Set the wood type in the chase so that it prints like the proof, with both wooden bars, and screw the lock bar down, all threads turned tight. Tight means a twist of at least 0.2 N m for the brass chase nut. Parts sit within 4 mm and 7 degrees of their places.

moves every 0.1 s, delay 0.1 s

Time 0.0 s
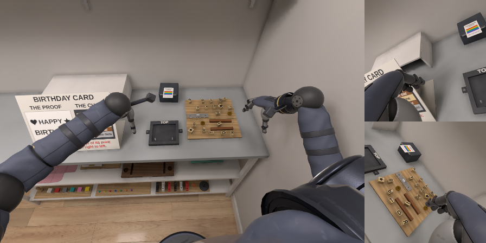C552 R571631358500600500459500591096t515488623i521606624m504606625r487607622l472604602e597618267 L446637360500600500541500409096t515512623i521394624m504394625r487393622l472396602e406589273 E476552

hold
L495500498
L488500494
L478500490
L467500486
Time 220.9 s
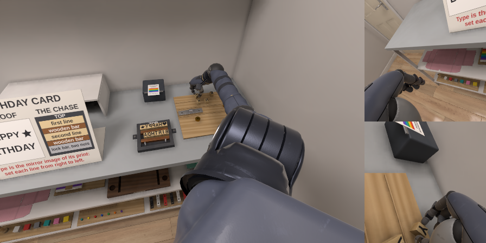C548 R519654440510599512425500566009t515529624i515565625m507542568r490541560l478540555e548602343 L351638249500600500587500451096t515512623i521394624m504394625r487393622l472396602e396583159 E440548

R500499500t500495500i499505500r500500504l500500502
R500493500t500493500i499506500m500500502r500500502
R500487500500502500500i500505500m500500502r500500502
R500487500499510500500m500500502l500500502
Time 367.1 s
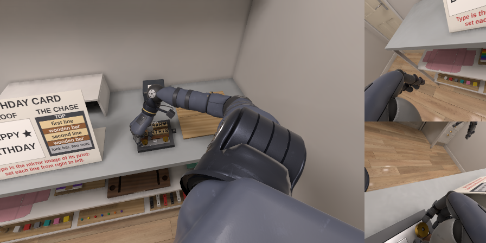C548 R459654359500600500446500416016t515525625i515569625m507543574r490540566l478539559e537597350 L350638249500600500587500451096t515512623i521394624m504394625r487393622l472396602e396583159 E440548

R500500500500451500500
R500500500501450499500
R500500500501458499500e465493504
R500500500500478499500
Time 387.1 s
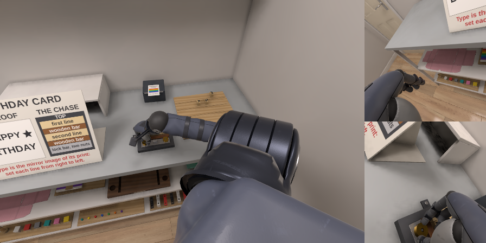C548 R458655359500600500428500570008t511531624i517563625m507545563r490543556l478542551e555613328 L350639249500600500587500451096t515512623i521394624m504394625r487393622l472396602e396584160 E440548

R500501500500509500500
R500501500500504500500
hold
Rt515541479i507463480
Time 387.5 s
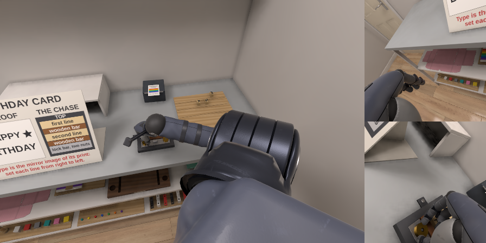C548 R458655359500600500434500575008t511531624i517563625m507545563r490543556l478542551e554615326 L351639249500600500587500451096t515512623i521394624m504394625r487393622l472396602e396584160 E440548

R500501500500501500500
R500501500500507500500
R500501500500513500500t516541478
R500501500499516500500
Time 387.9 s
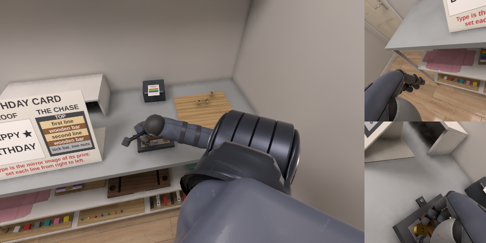C548 R458655359500600500442499581008t512531624i516563625m507545563r490543556l478542551e552618323 L350639249500600500587500451096t515512623i521394624m504394625r487393622l472396602e396584160 E440548

R500501500500516499500
R500501500500510499500
hold
hold
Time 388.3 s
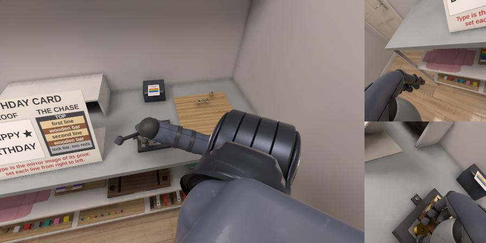C548 R458655359500600500454500589008t512531624i516563625m507545563r490543556l478542551e548621321 L351639249500600500587500451096t515512623i521394624m504394625r487393622l472396602e397584160 E440548

R501501500500501500500t509523492i503480493
Rt499500500i500499500
Rt500499500i500501500
Rt500498500i499503500
Rt502497500i500504500
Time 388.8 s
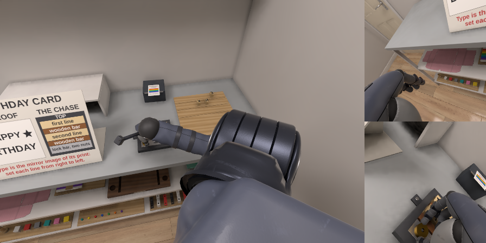C548 R458655359500600500454500589011t511528624i517564625m507545563r490543556l478542551e548621320 L351639249500600500587500451096t515512623i521394624m504394625r487393622l472396602e397584160 E440548

hold
Ri500505501
Ri499505501
R501500501
R501498500i499506501
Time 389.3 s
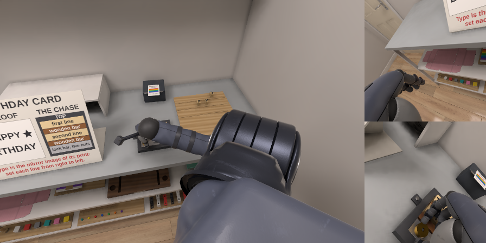C548 R458655359500600500455500589014t513526624i517565624m507545563r490543556l478542551e548621320 L351639249500600500587500451096t515512623i521394624m504394625r487393622l472396602e396584160 E440548

R501495500i499506501
R500492500
R499492500t501498500i500498500m500499504r500500503l500499501
Rt502499500i500497500m500498507r500498506l501498505
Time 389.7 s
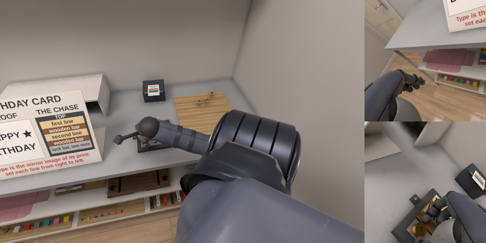C548 R458653359500600500455500589017t513526624i516571625m507545563r490543556l478542551e547621321 L350639249500600500587500451096t515512623i521394624m504394625r487393622l472396602e396583159 E440548

Rm500498508r500499503l500498504
Ri499499500m499500506r500498505l501499506
Rm499501504
R501496500t500491500i499509500m500500502r500498503l501500504
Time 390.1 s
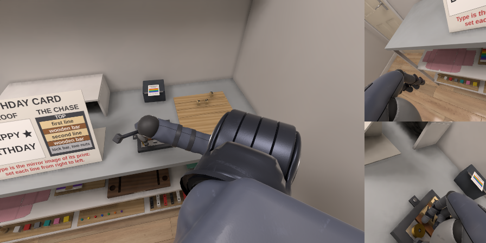C548 R458652359500600500455500589016t514525624i515568625m506543572r490541563l478539557e547621321 L351639249500600500587500451096t515512623i521394624m504394625r487393622l472396602e396583160 E440548

R500490500t501489500i500511500m500500501r500500502
R503483501m500500501r500500502
R510477503
R521476508t500499500
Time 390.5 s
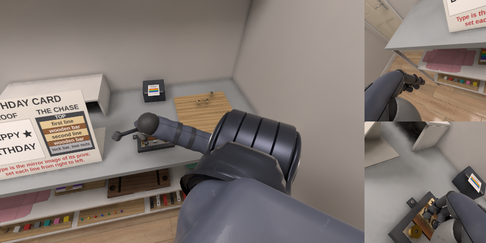C548 R459647359500600500455500589031t515515624i515579625m506543574r490540566l479540560e549619323 L351639249500600500587500451096t515512623i521394624m504394625r487393622l472396602e397584160 E440548

R534479513
R543482515
R546484516
R544486516500501500500
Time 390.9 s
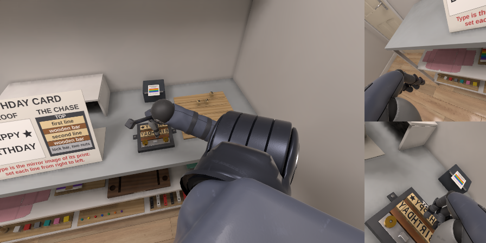C548 R475638365500600500455500589032t515514624i515579625m506543574r490540566l479540560e564611323 L350639249500600500587500451096t515512623i521394624m504394625r487393622l472396602e396583159 E440548

R542487515
R536490513
R528494510
R520497508
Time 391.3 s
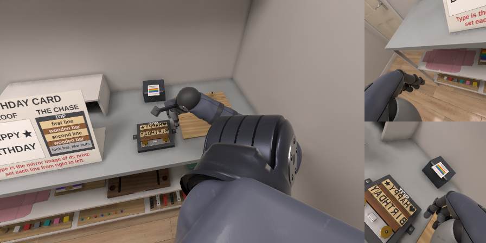C548 R492633371499600500455500589032t515514624i515579625m506543574r490540566l479540560e575606317 L350639249500600500587500451096t515512623i521394624m504394625r487393622l472396602e396584160 E440548

R514499506
R508500503
hold
R501500500
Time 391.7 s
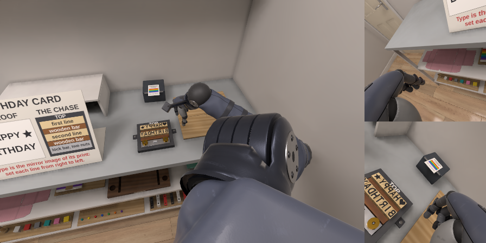C548 R498632373500600500455500589032t515514624i515579625m506543574r490540566l479540560e577606314 L350639249500600500587500451096t515512623i521394624m504394625r487393622l472396602e396584159 E440548

hold
hold
hold
hold
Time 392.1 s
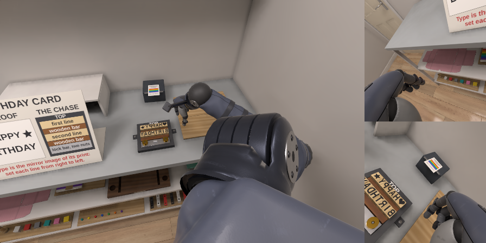C548 R498632373500600500455500590032t515514624i515579625m506543574r490540566l479540560e577606314 L351639249500600500587500451096t515512623i521394624m504394625r487393622l472396602e396584159 E440548

hold
hold
hold
hold
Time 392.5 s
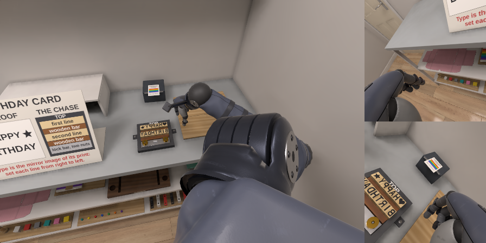C548 R498632373500600500456500590032t515514624i515579625m506543574r490540566l479540560e577606314 L351639249500600500587500451096t515512623i521394624m504394625r487393622l472396602e396584160 E440548

done
